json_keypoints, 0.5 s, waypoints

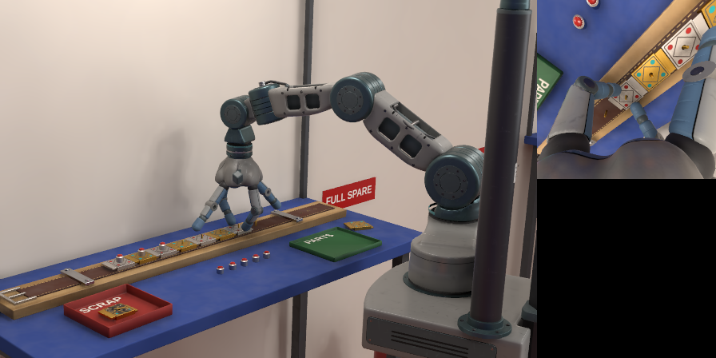R 601 -154 45, 0 0 -100, 96 -30 0, 28, tips 0 -25 155, 126 0 136, 0 23 154, -126 0 136. Base. Camera -378 1567 703, 45 -85 -27, -88 -47 2
{"arm": {"points": [601.0, -154.8, 164.8, 577.9, -147.2, 44.8, 624.1, -161.5, 44.7], "thumb": [0.0, -24.8, 155.2], "index": [126.4, 0.0, 135.8], "middle": [0.0, 22.6, 154.4], "ring": [-125.9, 0.0, 136.1]}, "base": [0.0, 0.0, 0.000]}

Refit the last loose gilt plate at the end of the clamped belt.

{"arm": {"points": [565.8, -195.5, 186.8, 530.9, -181.6, 66.8, 601.1, -208.9, 66.8], "thumb": [0.0, -37.3, 157.2], "index": [124.9, 0.0, 137.3], "middle": [0.0, 37.3, 157.0], "ring": [-124.8, 0.0, 138.1]}}
